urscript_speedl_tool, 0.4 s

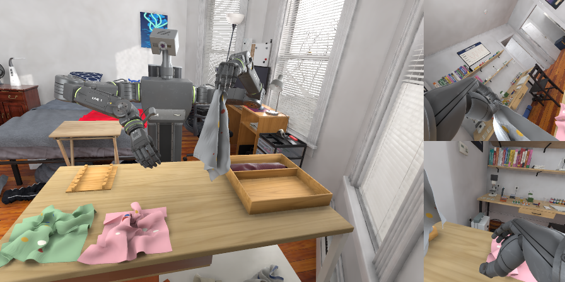R -154 328 633, 59 81 1, 15 -9 -98, 50, tips 13 8 105, 18 71 105, 3 71 105, -11 71 103, -24 72 92. L 33 87 675, -21 79 -58, 28 61 74, 0, tips 15 -43 101, 19 -51 107, 3 -41 103, -11 -39 102, -23 -41 92. Base. Camera 499, 3 37 93, 100 -8 0

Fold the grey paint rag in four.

speedl(in_tool([0.103, 0.002, 0.022, -0.05, 0.44, 0.06]), a=5) # right
rq_move(95) # right
set_thumb([0.000, 0.000, 0.000]) # right
set_index([0.000, 0.000, 0.000]) # right
set_middle([0.000, 0.000, 0.000]) # right
set_ring([0.000, 0.000, 0.000]) # right
set_little([0.000, 0.000, 0.000]) # right
speedl(in_tool([0.000, 0.000, 0.000, 0.00, 0.00, 0.00]), a=5) # left
rq_move(255) # left
set_thumb([0.000, 0.000, 0.000]) # left
set_index([0.000, 0.000, 0.000]) # left
set_middle([0.000, 0.000, 0.000]) # left
set_ring([0.000, 0.000, 0.000]) # left
set_little([0.000, 0.000, 0.000]) # left
set_base([0.000, 0.000, 0.000])
